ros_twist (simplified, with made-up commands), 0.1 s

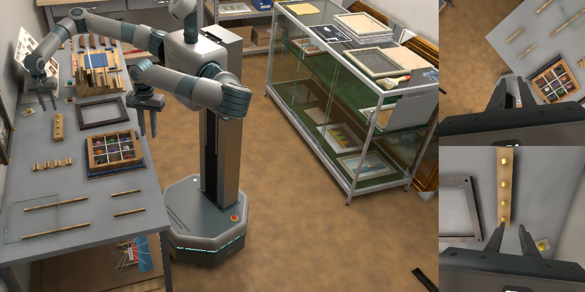R 605 -451 81, -5 -9 -99, 90 -44 -1, 38. L 436 264 283, 1 0 -100, 64 -77 0, 31. Base. Camera 976 1361 1190, -49 -61 -63, -79 61 2

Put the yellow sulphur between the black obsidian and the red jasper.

right_twist: {linear: {x: 0.112, y: -0.209, z: -0.001}, angular: {x: -0.06, y: 0.02, z: 0.84}}
right_gripper: {position: 0.038}
left_twist: {linear: {x: 0.000, y: 0.000, z: 0.000}, angular: {x: 0.00, y: 0.00, z: 0.00}}
left_gripper: {position: 0.031}
cmd_vel: {linear: {x: 0.000, y: 0.000}, angular: {z: 0.00}}
